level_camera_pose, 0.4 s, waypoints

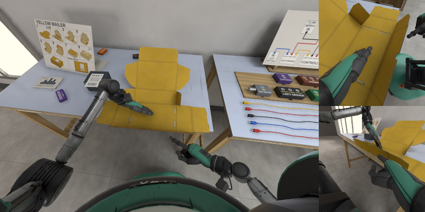R 92 555 111, -61 79 -10, -45 -24 86, 0, tips 33 78 95, 27 144 97, 5 40 64, -10 37 59, -22 37 54. L -111 520 274, -3 85 -53, -70 -40 -59, 30, tips 56 -104 74, 27 -144 97, 5 -155 100, -20 -148 93, -40 -123 85. Base. Head -5 50. Camera 1338, 1 81 59, 100 -1 0
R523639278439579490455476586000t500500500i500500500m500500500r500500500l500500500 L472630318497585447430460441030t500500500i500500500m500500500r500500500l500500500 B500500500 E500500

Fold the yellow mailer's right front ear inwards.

R534643280440579488454478586001t501501500i500502497m500499500 L472632317492580440430453446015t501501500m494513513r504509512l500500501 E500498
